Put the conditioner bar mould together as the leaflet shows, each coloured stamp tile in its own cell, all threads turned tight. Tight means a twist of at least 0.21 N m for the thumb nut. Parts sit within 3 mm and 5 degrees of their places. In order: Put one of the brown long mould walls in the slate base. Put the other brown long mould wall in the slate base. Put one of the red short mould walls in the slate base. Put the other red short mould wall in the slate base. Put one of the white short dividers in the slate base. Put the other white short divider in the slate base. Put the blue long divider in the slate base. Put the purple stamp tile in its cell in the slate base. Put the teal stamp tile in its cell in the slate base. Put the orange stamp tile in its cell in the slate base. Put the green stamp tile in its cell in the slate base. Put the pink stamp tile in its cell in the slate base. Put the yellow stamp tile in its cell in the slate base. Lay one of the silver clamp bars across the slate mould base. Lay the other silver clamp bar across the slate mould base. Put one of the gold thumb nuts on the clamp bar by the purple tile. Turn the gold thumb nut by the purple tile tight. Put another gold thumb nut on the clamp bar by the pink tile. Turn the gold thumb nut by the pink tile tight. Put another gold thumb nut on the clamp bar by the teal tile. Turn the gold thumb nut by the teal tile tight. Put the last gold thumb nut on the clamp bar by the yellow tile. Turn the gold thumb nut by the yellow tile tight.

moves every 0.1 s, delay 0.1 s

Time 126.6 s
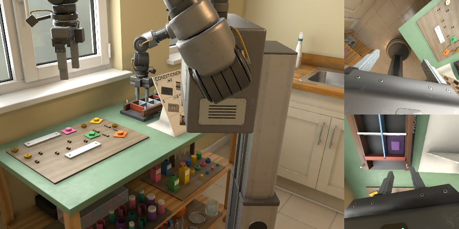C523 R463650643500600500591500458042e518551641 L429565471500600500499500600110e474469426

R472503444500490500500e467507497
R474503443500490500500e462507494
R474503441499490500500e460507492
R477506443499491500500
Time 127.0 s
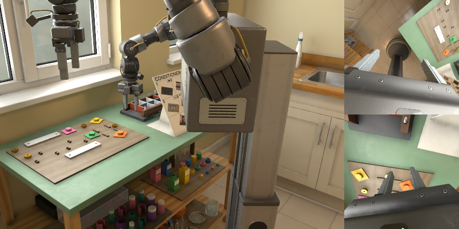C523 R452651617500600500596500473042e504554639 L429565471500600500499500600110e474469426

R479509447500491500500
R483515455500492500500
R488520468500495500500
R493520482499497500500
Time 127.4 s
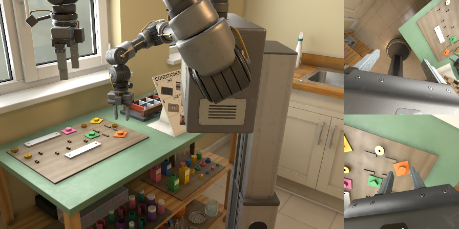C523 R444656596500600500599500485042e486560633 L429565471500600500499500600110e474469426

R498516492
R500509498
R500504499500500500500
hold
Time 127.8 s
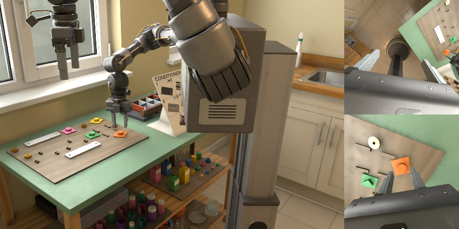C523 R443662593500600500599500487042e481564630 L429565472500600500499500600110e474469426

hold
hold
R500504500
R500510500500501501500
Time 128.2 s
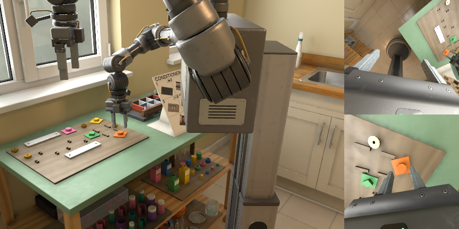C523 R443663592500600500599499487042e481564629 L429565471500600500499500600110e474469426

R501516500
R501518500
R500513500
R500507500
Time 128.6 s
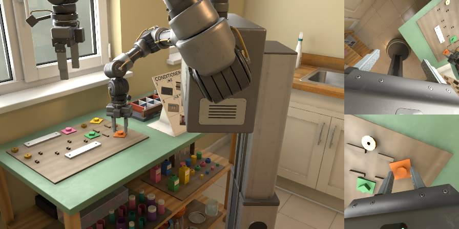C523 R443669592500600500599500486042e480567629 L429565471500600500499500600110e474469426

R500503500
hold
hold
R500500499500500500460
R500500499500500500460
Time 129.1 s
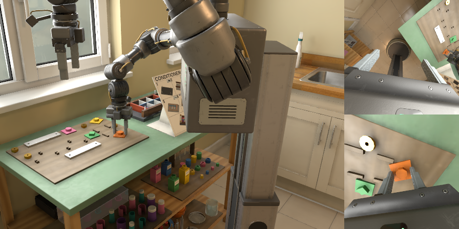C523 R443671592500600500599500486042e480568628 L429565471500600500499500600110e474469426

R500500500500500500460
R500499500500500500463
hold
hold
R500500500
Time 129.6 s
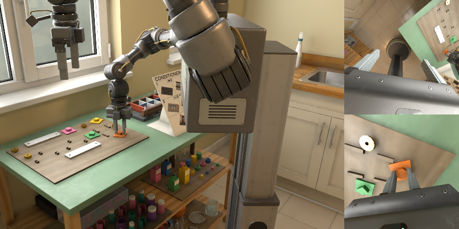C523 R443671592500600500599500486026e480568628 L429565471500600500499500600110e474469426

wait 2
R500495500
R501489500
R502479502
R503471506500501500500
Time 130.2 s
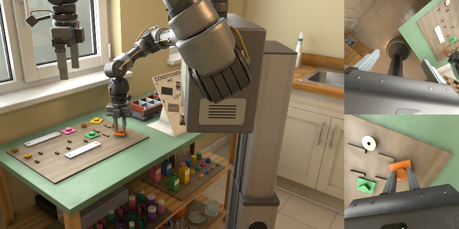C523 R443667593500600500599500486026e480567629 L429565471500600500499500600110e474469426

R508469515500503500500
R513471526500505500500
R520478539500508499500
R525484549500510499500
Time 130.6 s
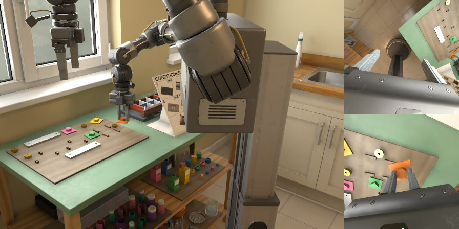C523 R447654601499600500598501480026e489560634 L429565471500600500499500600110e474469426

R527488554500510500500
R528491555500511500500
R527492554500511500500
R527492554501511500500
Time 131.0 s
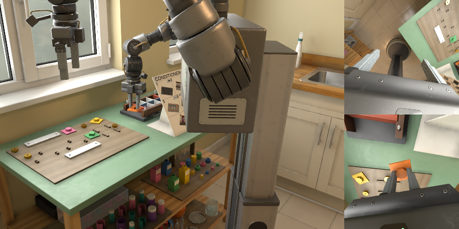C523 R458650625500600499594500465026e508554640 L429565472500600500499500600110e474469426

R528492555501511500500
R528492555501511500500
R527492555501512500500
R526495552500511500500e514499500 Le500500501
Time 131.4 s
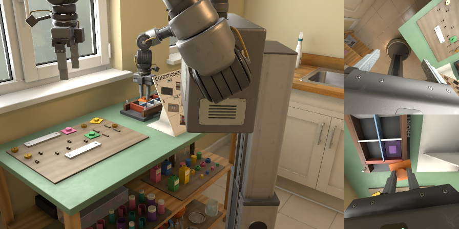C523 R469646650500600500586500449026e522549641 L429565471500600500499500600110e474469426

R523502546500509500500
R518510537501508500500
R513519525501506500500
R507523515501504500500
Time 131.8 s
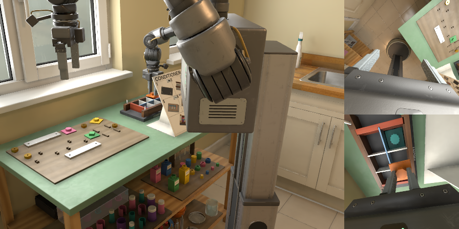C523 R478648669500600500578500438026e525549641 L429565472500600500499500600110e474469426

R503520506
R501513501
R500506499
hold
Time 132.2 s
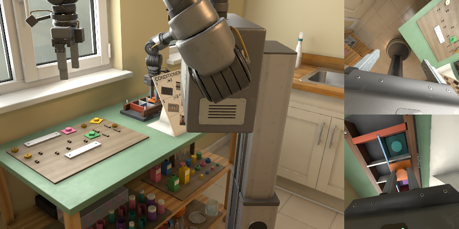C523 R479656672500600500577500436026e521551641 L429565472500600500499500600110e474469426

hold
hold
R500502500
R500505500499500500500
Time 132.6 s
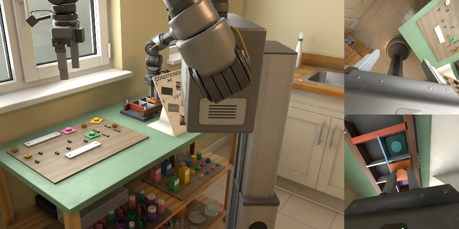C523 R479656672500600500577501436026e521551641 L429565471500600500499500600110e474469426

R500506499
R500505499
R500504500
R500503500
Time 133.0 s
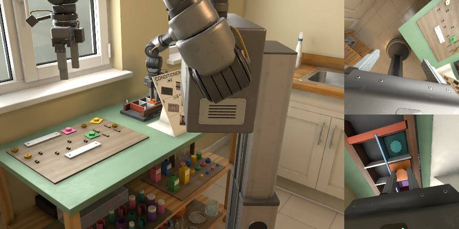C523 R479659672500600500577500436026e519552641 L429565471500600500499500600110e474469426

hold
hold
R500500500
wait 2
R500501499
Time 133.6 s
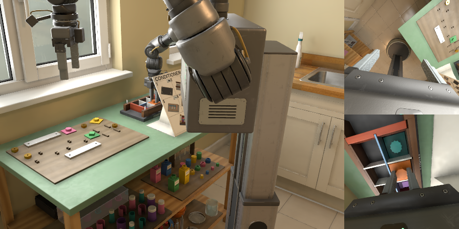C523 R479660672500600500577500436026e518552641 L429565471500600500499500600110e474469426

R500504499
R501507500
R501510500
R500513500
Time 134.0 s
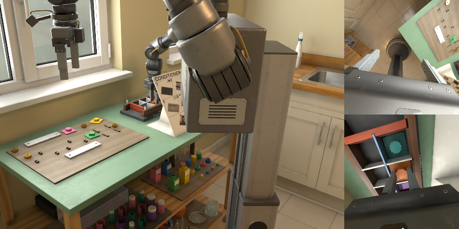C523 R479662672500600500577500436026e517553641 L429565471500600500499500600110e474469426

R500513500
R500509500
R500505499
R500502499
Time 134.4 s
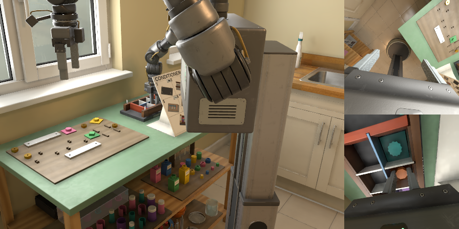C523 R479667672500600499577500436026e515555641 L429565472500600500499500600110e474469426

hold
hold
R500500500500501500510
R500500500500501500505
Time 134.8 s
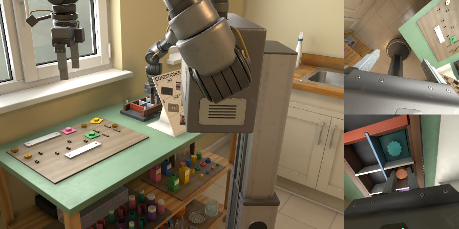C523 R479667672500600500577500436026e514555641 L429565471500600500499500600110e474469426

hold
hold
R500497499
R500492500
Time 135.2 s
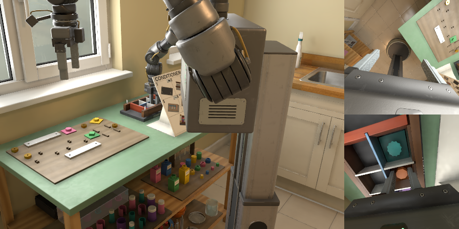C523 R479667672500600500576500436031e514556641 L429565471500600500499500600110e474469426

R500484500
R500476499
R496473496500498500500
R488477491500497500500
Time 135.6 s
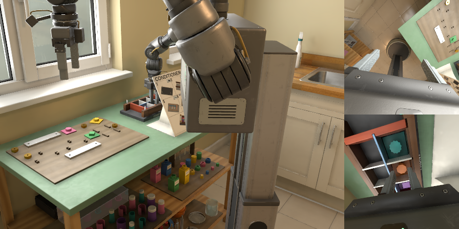C523 R479659671500600500577500436031e518553641 L429565472500600500499500600110e474469426

R477485483500495499500
R465493476500492499500
R457499468500490500507
R456502461500489500500
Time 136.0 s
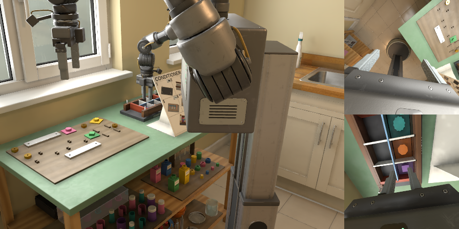C523 R467654662500600500583500444031e516552641 L429565471500600500499500600110e474469426

R456503455500488500500
R458503452500488500500e467506495
R460503452499488500500e464505493
R459503451499488500500
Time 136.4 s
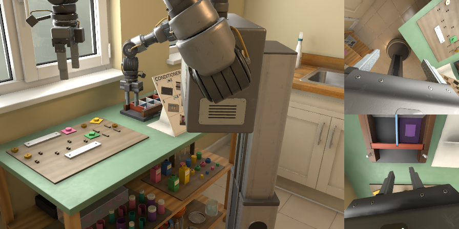C523 R449655642500600500591500460038e504555639 L429565471500600500499500600110e474469426

R461503451500489500500
R461503450500488500500
R462503450500488500500
R462503449500488500500
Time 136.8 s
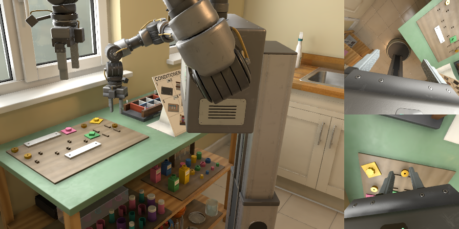C523 R432657620500600500597500477038e487558633 L429565472500600500499500600110e474469426

R463504450500488500500
R464504453500489500500
R469505458500490500500e465505474
R475506467500492501500e471503477
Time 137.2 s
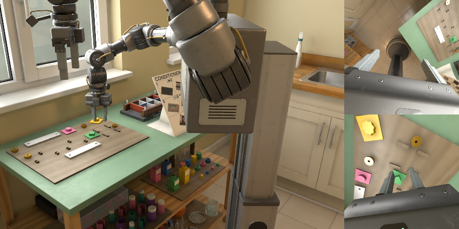C523 R417658598500600500600500494038e468562622 L429565471500600500499500600110e474469426

R483507477500495501500
R491508487500497500500
R496507494
hold
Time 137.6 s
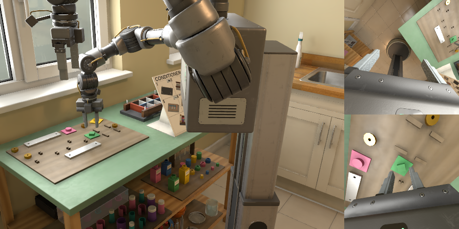C523 R411662589500600500600500501038e459564614 L429565471500600500499500600110e474469426

hold
hold
hold
hold
R500504500
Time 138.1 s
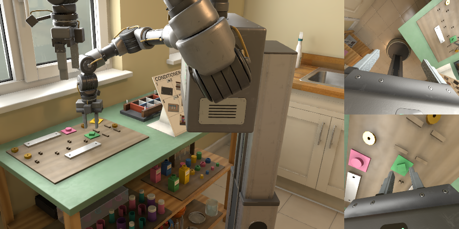C523 R411662589500600500600500501038e458565613 L429565471500600500499500600110e474469426

R500510500
R501516500
R501518500
R500514500
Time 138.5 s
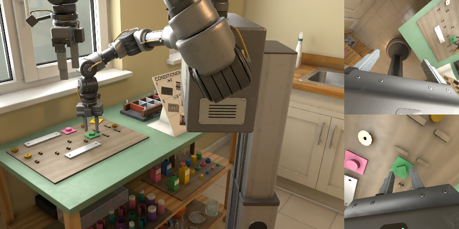C523 R411667589500600500600500501038e458567612 L429565471500600500499500600110e474469426

R500508499
hold
R500500500
R500500500500500501462
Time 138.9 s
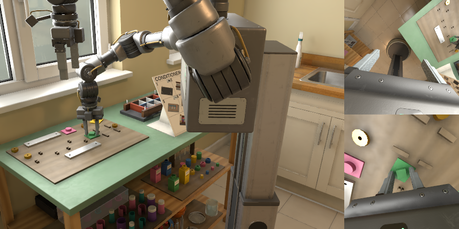C523 R411671589500600500600500501038e458570611 L429565471500600500499500600110e474469426

R500500500
hold
hold
hold
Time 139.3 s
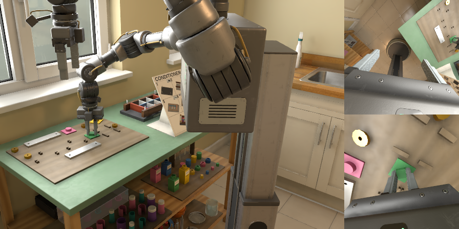C523 R411671589499600500600501501023e458570611 L429565471500600500499500600110e474469426

hold
R500494500
R501488501
R505481505
R511477511
